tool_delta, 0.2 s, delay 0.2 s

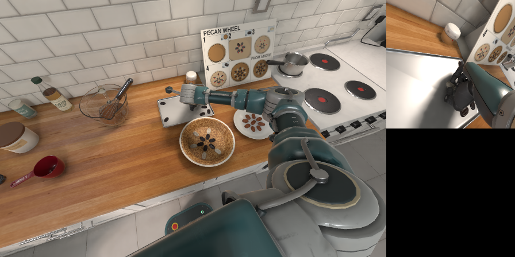R 6 616 520, 0 100 0, 35 0 94, 4, tips 18 33 106, 18 60 107, 6 44 69, -9 41 61, -21 40 56. Base. Head -24 58. Camera 615, 0 85 52, 100 0 0

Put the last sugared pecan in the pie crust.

R498499485500500500496t500503499i500496499m500500495r499500497l500501497 B500500500
